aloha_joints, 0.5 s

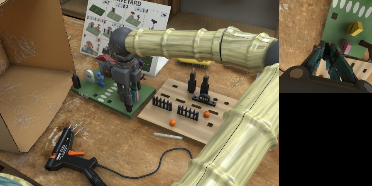R joints 115 40 65 109 -74 -76 1, 703 -128 91, 0 0 -100, 89 -47 0, 15. Torso joints 588. Base. Camera -54 -280 782, 74 11 -66, 11 -99 -4
[2.007, 0.694, 1.126, 1.899, -1.298, -1.323, 0.010, 0.14, 0.588, 0.000, 0.000, 0.000]

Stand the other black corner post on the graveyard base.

[1.995, 0.692, 1.112, 1.902, -1.313, -1.303, 0.013, 0.07, 0.588, 0.000, 0.000, 0.000]
